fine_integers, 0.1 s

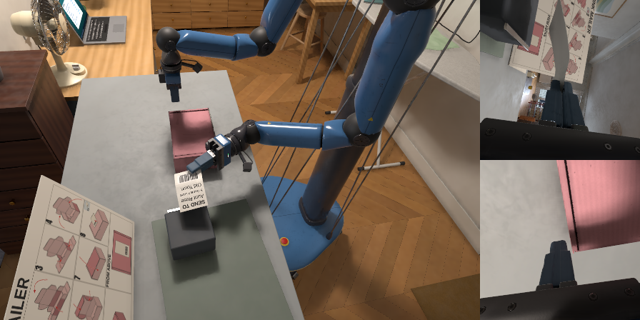R 538 -165 122, 0 0 -100, -1 100 0, 0. L 511 206 160, 87 50 -6, 5 3 100, 4. Base. Camera 533 745 833, -18 -62 -76, -98 20 7
53757,-16536,12201,-89,31401,31,0,51059,20602,16012,9445,16345,15433,415,0,0,0

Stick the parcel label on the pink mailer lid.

53627,-16500,12303,-89,31381,23,0,48886,18186,17101,10438,15381,14183,5,-10,-15,-5
